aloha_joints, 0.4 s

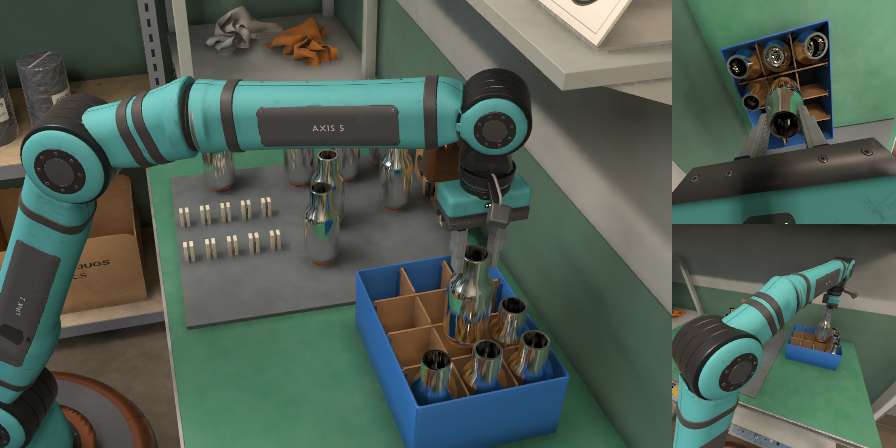R joints 23 19 65 0 96 -114, 780 -310 260, 0 0 -100, -100 -1 0, 39. Base. Camera 389 -1082 937, 20 78 -59, 97 -25 0
[0.407, 0.336, 1.131, 0.000, 1.672, -1.985, 0.36, 0.000, 0.000, 0.000]

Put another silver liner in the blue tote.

[0.407, 0.318, 1.336, 0.001, 1.486, -1.986, 0.27, 0.000, 0.000, 0.000]
